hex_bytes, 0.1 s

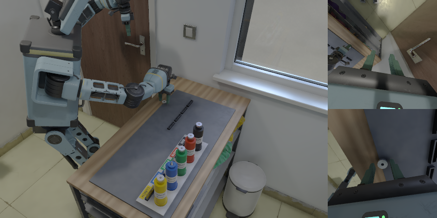R 3 993 1278, 0 100 0, 84 0 -54, 42. L -213 667 1538, 8 100 1, -7 0 100, 39. Base. Camera 1025, 0 64 77, 100 0 0

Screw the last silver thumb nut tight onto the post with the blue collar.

7FF8078158008008009ED800800800800800800A54800800800
